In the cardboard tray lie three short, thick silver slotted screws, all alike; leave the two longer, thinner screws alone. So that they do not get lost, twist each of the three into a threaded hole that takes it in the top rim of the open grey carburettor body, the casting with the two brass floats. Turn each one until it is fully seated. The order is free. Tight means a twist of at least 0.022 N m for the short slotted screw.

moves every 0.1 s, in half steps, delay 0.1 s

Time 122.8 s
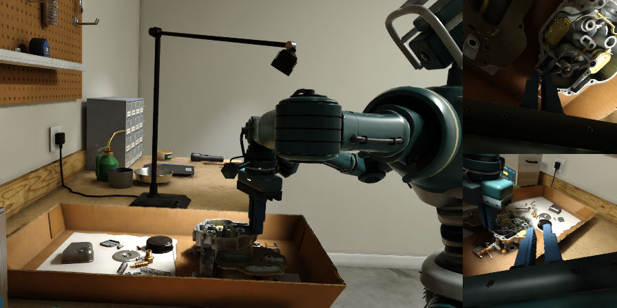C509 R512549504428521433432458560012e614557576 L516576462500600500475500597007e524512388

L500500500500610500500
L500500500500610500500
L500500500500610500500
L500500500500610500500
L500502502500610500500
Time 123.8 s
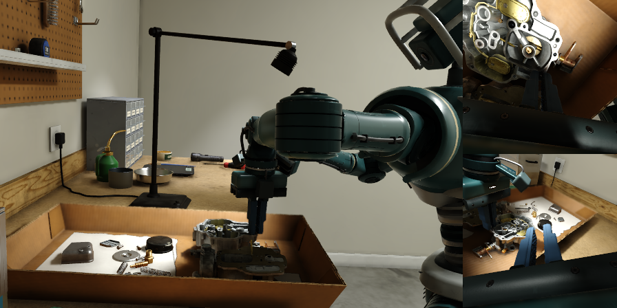C509 R512549504428521433432458560012e614557576 L516576462500600500596500529007e524512387

L500500500500500500510
L500500500500500500506
hold
hold
hold
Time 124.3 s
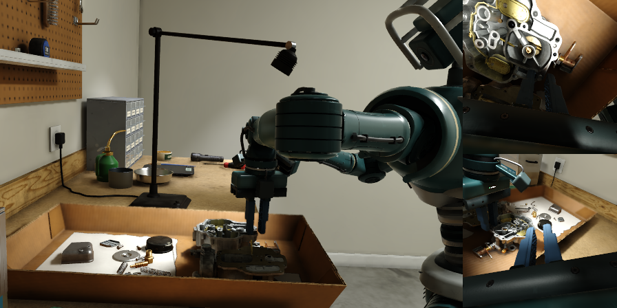C509 R512549504428521433432458560012e614557576 L516576462500600500596500529016e524512387

hold
hold
hold
L486468503498476500500
L466442504494448500500
L438458507492426502500e473584531
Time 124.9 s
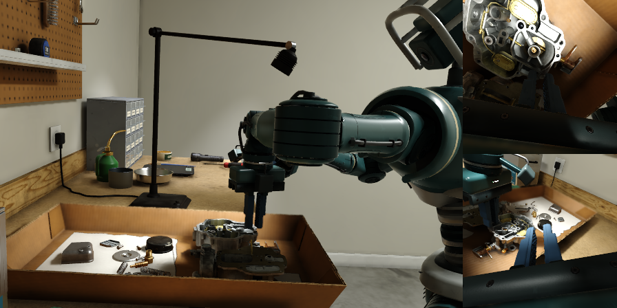C509 R512549504428521433432458560012e614557576 L512569462500600498588501547013e523517389

L416488508490412502500e466596552
L407502510488406503500e463568562
L405504510486404507500e463526560
L405500510485404511500e465504556
L405502510485404513500e467496555
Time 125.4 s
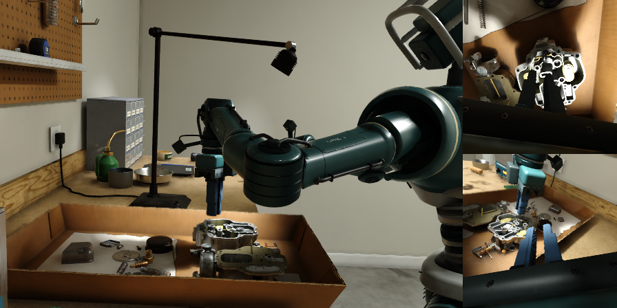C509 R512549504428521433432458560012e614557576 L488567465501599488520512597013e513531403

L403504510485406515500e467486559
L404504508485406517500e469482561
L406512508487406521500e473492565
L408524508487406523500e479502567
L410534508487406525500e480510577
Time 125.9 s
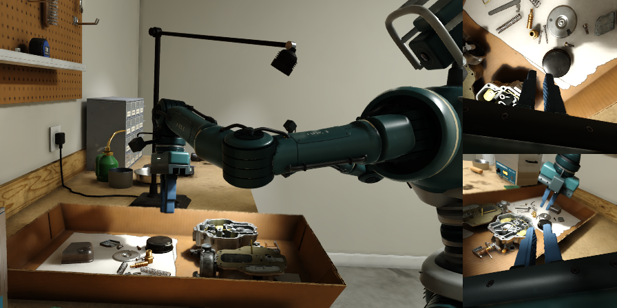C509 R512549504428521433432458560012e614557576 L462570467503597477435519573013e505529421

L412538508487412527500
L420538506487430523500
L428532507489448518500
L446524503491464514500
L474512501
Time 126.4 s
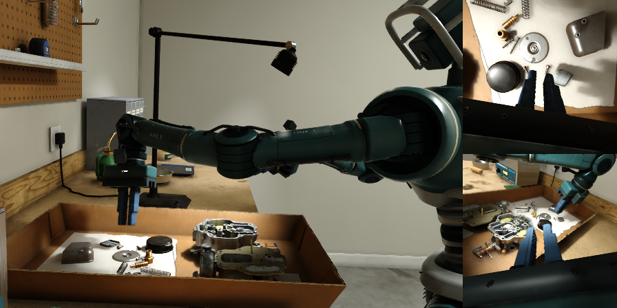C509 R512549504428521433432458560012e614557576 L442579470503595469403510520013e503529445

hold
L496502498500500502500
hold
L500500500
hold
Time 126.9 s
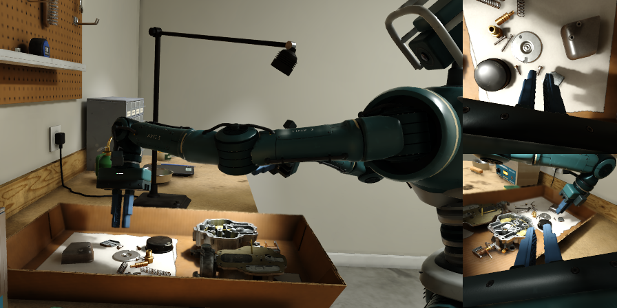C509 R512549504428521433432458560012e614557576 L441580470502595468402509519013e503529446

hold
L499518488
L497536478
L497536478
L499528486
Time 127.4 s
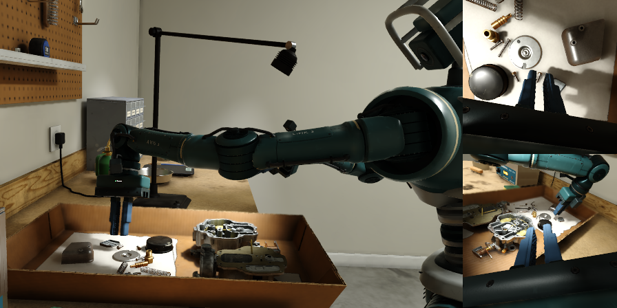C509 R512549504428521433432458560012e614557576 L441585466502595468402509519013e503532444

L500522492
L500518496
L498514498
L500510500
L500506502
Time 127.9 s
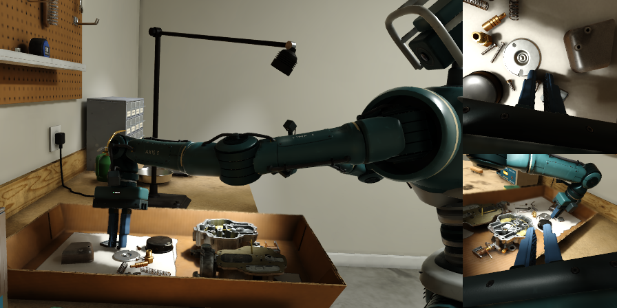C509 R512549504428521433432458560012e614557576 L441590465502595468402509519013e503534444

hold
hold
L500500500
L500500500500500500497
L500500500
L500500500500500500497
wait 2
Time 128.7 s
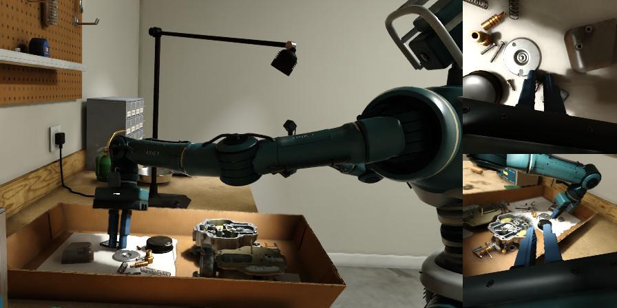C509 R512549504428521433432458560012e614557576 L440590465502595468402509519010e503534444

L500500500500500500497
hold
hold
hold
L500500500500500500497
hold
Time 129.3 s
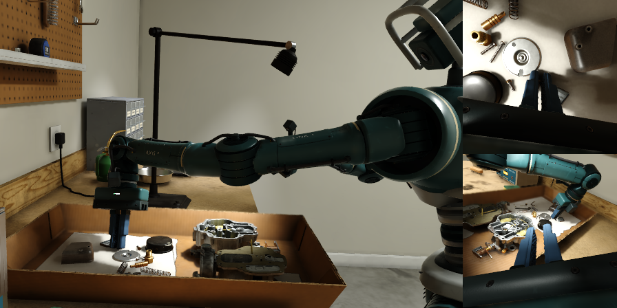C509 R512549504428521433432458560012e614557576 L440590465502595468402509519007e503534444

hold
R494502496485506485500 L510460508512504501500
R488504489465510468500 L523420517524514501500
R487502485452514454500 L535408520524546495500
R487502487442518445500 L545414524521580489500e505472432
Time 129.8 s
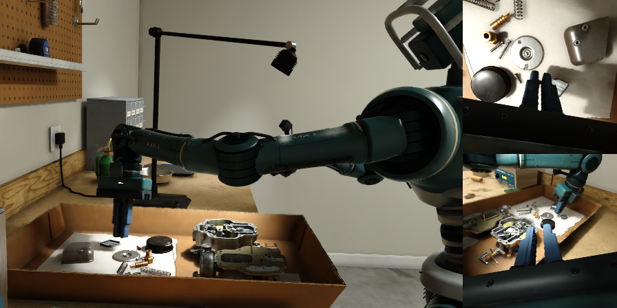C509 R511549502429521433430481569012e613560573 L444579467499598479404506529006e504531432

R486504489437520441500 L551418526519594489500
R487504487435520439500 L555422529518598493500
R487502487437518441500 L565440533520600499500
R487504487437518441500 L574462539524600505500
R487504487437520439500 L580476542526600511500
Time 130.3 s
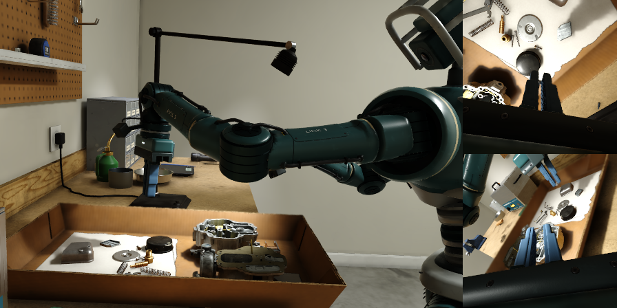C509 R507550499429521433454559567012e610566563 L460559475493600501464497593006e507526415

R487504487439520441500 L582482542525600517500
R489504487448516452500 L582484542525598523500
R488504489460512462500 L582482544523594529500
R492502494477508479500 L582482542523578531500
L576482540525560527500
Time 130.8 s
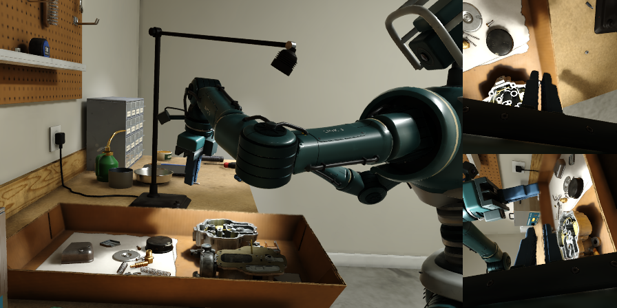C509 R503551495428521433498595531012e608570555 L482554487485593532554480582006e515523399

R500500500 L547488524515534517500
L516496509506512504500
hold
hold
R481504483
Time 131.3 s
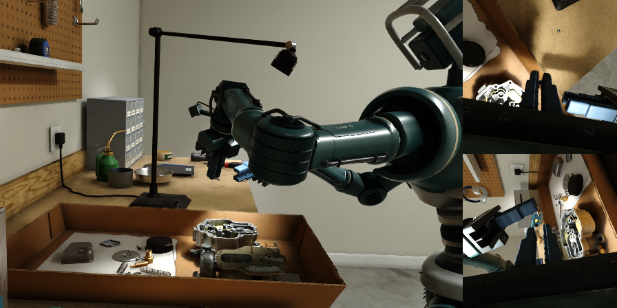C509 R503552495428521434499595530012e608570555 L490552491485588544572479566006e517521396

R461508468
R462510464
R471508471
R479506479
R483504485
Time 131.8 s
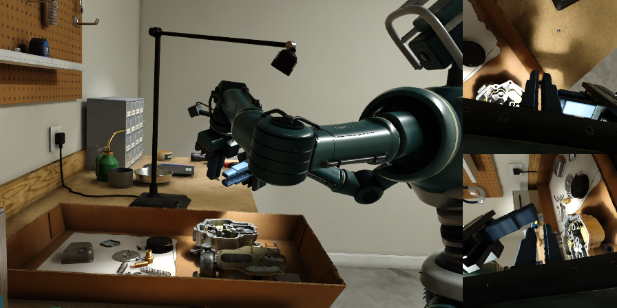C509 R495554488428521433499595530012e601566547 L490552491485588544572479566006e517521396

R490502492
hold
hold
R500502502500500500496
hold
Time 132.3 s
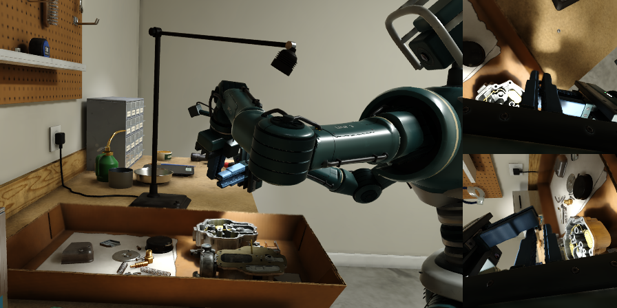C509 R493554486428521434499595531009e600566546 L490552491485588544572479566006e517521396

R500500500500500500497
hold
R500498500500500500497
hold
hold
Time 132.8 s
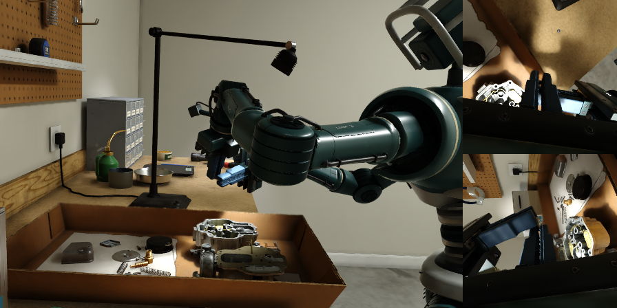C509 R493554486428521434500595530003e600566546 L490552491485588544572479566006e517521396

R500500500500500500504
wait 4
L500502500500500500508
hold
L500500500
hold
R500500500
hold
hold
